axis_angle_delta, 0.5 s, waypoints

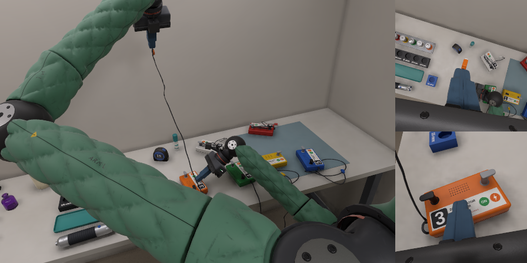R 798 231 43, 1 80 -60, 100 -1 0, 0. L 872 326 610, 46 7 -88, 8 -100 -3, 0. Camera -66 406 845, 82 -18 -54, -26 -96 -8

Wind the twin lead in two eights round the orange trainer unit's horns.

right position: -0.1 0.0 -0.9; rotation: -0.95 0.30 -0.04 1.0
left position: 9.1 -0.9 -2.7; rotation: 0.48 -0.88 -0.02 0.6; gripper: 0.0
